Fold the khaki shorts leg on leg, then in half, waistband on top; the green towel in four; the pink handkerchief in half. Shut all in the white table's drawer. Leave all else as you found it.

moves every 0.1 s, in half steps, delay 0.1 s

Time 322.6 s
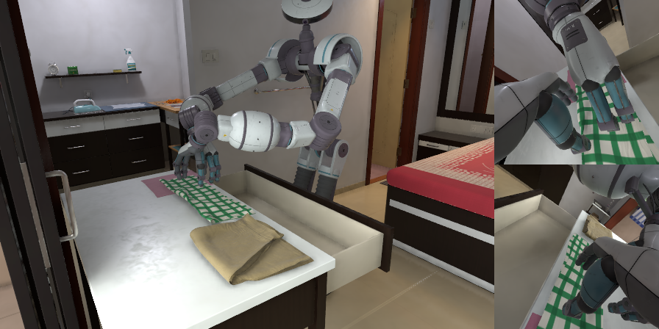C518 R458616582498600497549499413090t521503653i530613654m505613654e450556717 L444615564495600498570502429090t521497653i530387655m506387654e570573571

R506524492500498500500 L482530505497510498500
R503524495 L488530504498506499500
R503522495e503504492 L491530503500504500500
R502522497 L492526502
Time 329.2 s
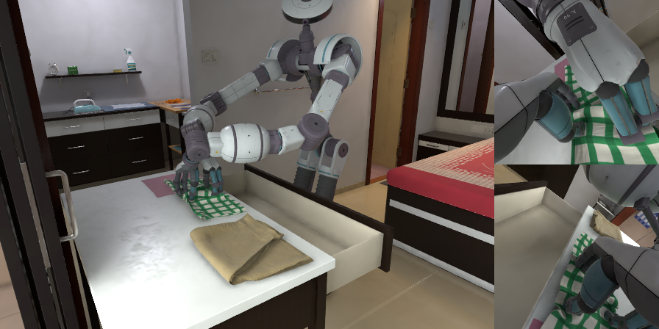C518 R460630579497600498551500414076t521508653i530607654m506604654e455563712 L440632566496600496563499422036t523466652i529410654m506409654e560575578

R499508497t500505500i500496500m500497500 Lt499504501i500500501m500500501
Rt500506500i500494500 Lt499509501i500495501m500495501
Rt500506500i500494500 Lt499515501i500490501m500489500
Rt500509501i500494501m500498500 Lt500515500i500489500m500489500
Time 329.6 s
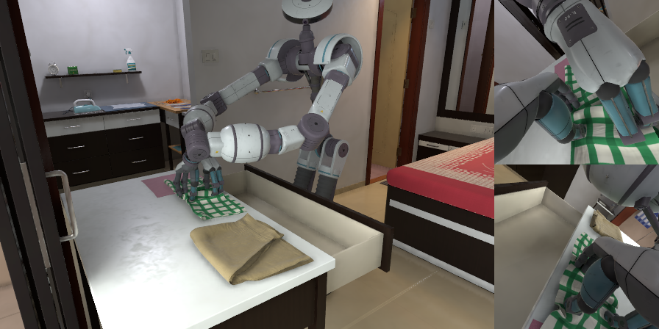C518 R460630579497600498551500414072t521512653i530606654m506602654e455563711 L440632565496600496563499422044t522473653i529409654m506408655e560575578

Rt501521499i500486500m500493499 Lt500510500i501489500
Rt502529496i500480498m500490498 Li501490500
Rt501521497i500484499 Li501492500
Rt500509499i500490499m500492500
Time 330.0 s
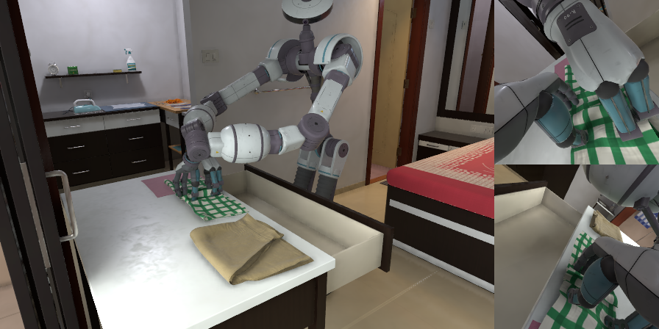C518 R460630579497600498551500414037t523534651i530591654m506594653e455563711 L440632565496600496563499422065t521485653i530399654m506399655e560575578

Rt499498501m500494501
Rt499495502i500498500 Lt500499500i500497501
Rt499494501i500501500m500499500 Lt500497500i500504501m500503500
Rt499489502i500505501m500505501 Lt500492500i500505501m500502500
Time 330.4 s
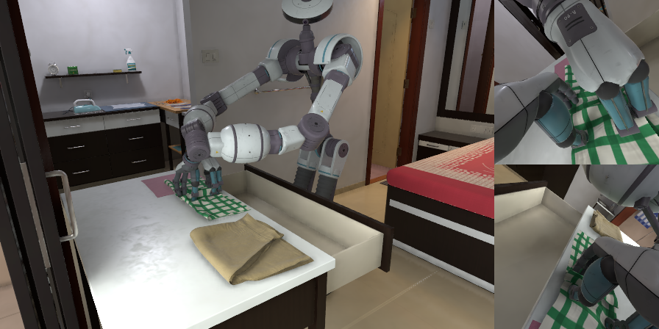C518 R460630579497600498551499414031t522536652i530587653m506587654e455563711 L440632565496600496563499422067t521485653i530397654m506399655e560575578

Rt500484501i500510501m500510501 Lt501482498i500512499m500506499
Rt500485501i500511501m500510501 Lt502473495i500519497m500509498
Rt500486501i500511501 Lt502479496i500517498m500509498
Rt500490501i500509501 Lt500491498i500510499m500507499
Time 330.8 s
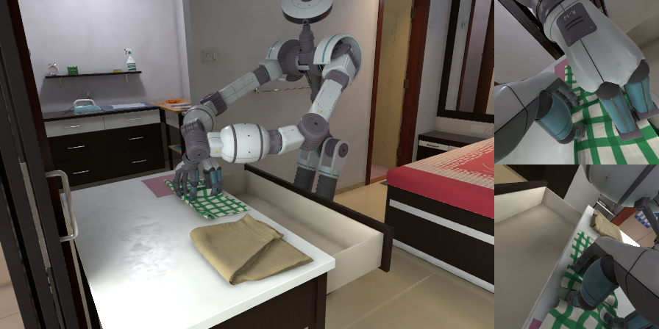C518 R460630579497600498551500414053t522522653i530594654m506596655e455563712 L439632566496600496562499422035t523464651i530410653m506407653e560575578

Rt500493500i500507501 Lt499502502i500503501m500504501
Rt500499500i500504501m500499500 Lt499506502i500500501m500503501
Rt500504500i501500500 Lt499506502i500499501m500501501
R500508500t501515499i500493499m500496499 Lt499510502i500495501m500497501
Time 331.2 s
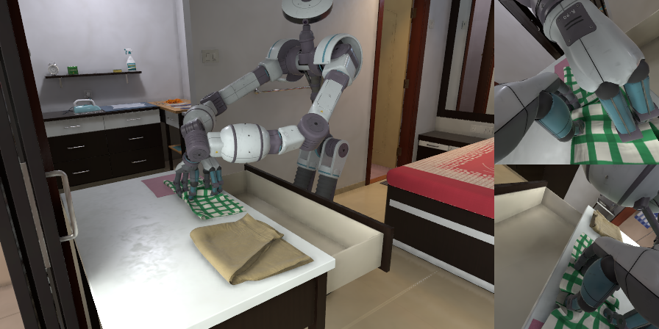C518 R460630579497600498551500414062t521515653i529599655m506597655e455563712 L440632565496600496563499422029t522463651i530415654m506412654e560575578

Rt502526496i500485498m500493498 Lt499514502i500491501m500493501
Rt503534492i500479496m500490497 Lt500514502i500491501m500493501
Rt502523495i500484498m500491499 Lt500509500i500490501m500495500
Rt500506499i500493499m500494500 Lt500505500i500491501
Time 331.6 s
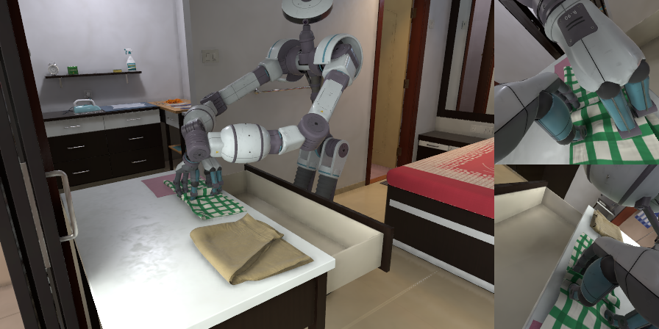C518 R460630579497600498551500414021t523544649i530583652m506589652e455563712 L440632565496600496563499422048t521476653i530410654m506406655e560575578

R497506501t499494503i500500501m500496501 Li500491501
Rt498491504i500502502
Rt499492503i500503502m500499501 L499508502i500494500
R497508501m500499501 Lt500498500
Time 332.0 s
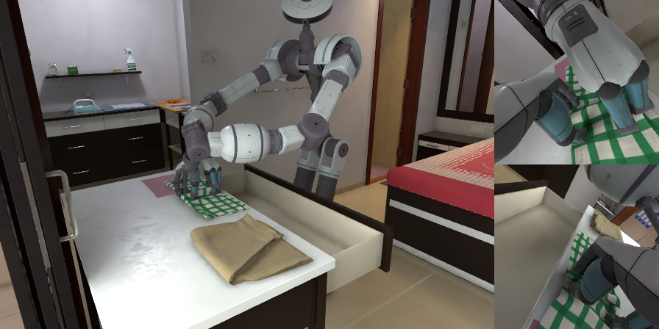C518 R460630579497600498551500414019t522542651i529579653m506584653e455563712 L440632565496600496563499422055t521480653i530404655m506405654e560575578

Rt499495501i500504501m500500501 Lt500497500i500503500m500503500
Rt499491501i500508501m500504500 Lt501487498i500508499m500504499
Rt499486502i500512502m500507501 Lt502475495i500516498m500508498
Rt500486501i500512501m500508500 L499510497t503468492i500522496m500510498
